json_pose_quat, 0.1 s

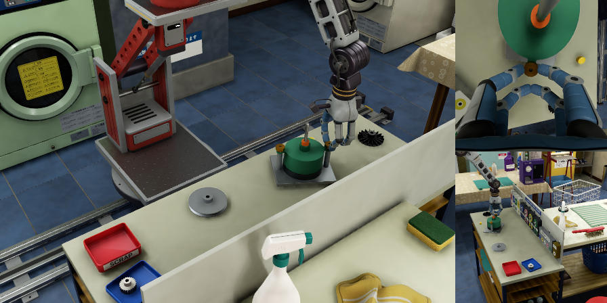R 820 111 97, 0 0 -100, -94 35 0, 19, tips 19 -18 146, 18 18 146, -18 5 142, -18 -6 142. Base. Camera 1536 -772 911, -64 46 -61, 58 81 0
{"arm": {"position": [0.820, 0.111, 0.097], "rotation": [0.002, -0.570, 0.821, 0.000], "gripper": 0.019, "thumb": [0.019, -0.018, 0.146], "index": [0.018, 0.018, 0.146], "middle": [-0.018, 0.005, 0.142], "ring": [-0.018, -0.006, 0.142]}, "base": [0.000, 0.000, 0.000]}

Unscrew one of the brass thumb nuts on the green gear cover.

{"arm": {"position": [0.815, 0.113, 0.097], "rotation": [0.002, -0.682, 0.731, 0.000], "gripper": 0.020, "thumb": [0.019, -0.019, 0.146], "middle": [-0.018, 0.006, 0.142], "ring": [-0.018, -0.006, 0.141]}}
